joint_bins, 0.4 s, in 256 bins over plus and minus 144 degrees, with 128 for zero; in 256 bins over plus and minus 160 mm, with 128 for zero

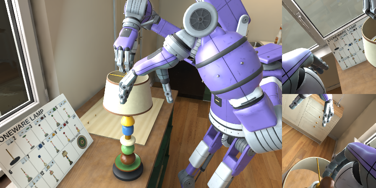R joints 137 32 -92 97 104 -65 20, 479 4 485, -1 0 -100, 66 75 -1, 20, tips 14 29 124, 24 63 125, 6 64 125, -10 41 60. L joints 94 47 -30 102 75 -105 17, 493 229 482, 0 0 -100, -91 42 0, 96, tips 15 12 123, 21 -106 124, 4 -106 125, -13 -107 122. Torso joints 492. Base. Camera 675 669 722, -31 -84 -44, -94 34 3

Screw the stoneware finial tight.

138 118 118 130 119 116 178 15 129 128 129 128 128 128 128 128 128 128 130 124 128 129 127 128 128 129 128 255 128 128 128 128 128 128 128 128 128 128 128 128 130 128 128 128
